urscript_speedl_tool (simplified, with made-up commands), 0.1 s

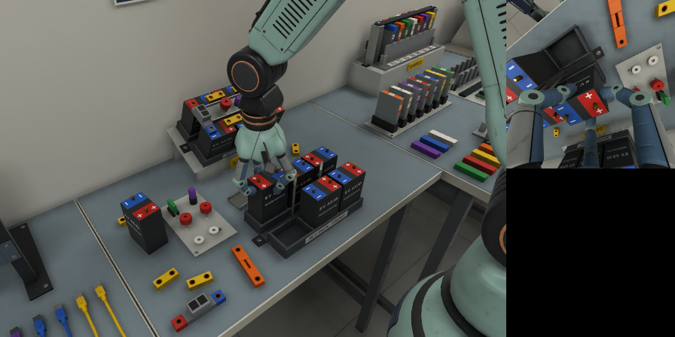R 12 475 549, 3 100 3, -93 2 36, 42, tips 0 -32 145, 19 12 142, -28 16 145. Base. Camera 584, -1 62 79, 100 1 0

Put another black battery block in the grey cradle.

speedl(in_tool([-0.005, -0.003, 0.024, 0.00, 0.00, 0.00]), a=5)
rq_move(207)
set_thumb([0.000, 0.000, 0.000])
set_index([0.000, 0.000, 0.000])
set_middle([0.000, 0.000, 0.000])
set_base([0.000, 0.000, 0.00])
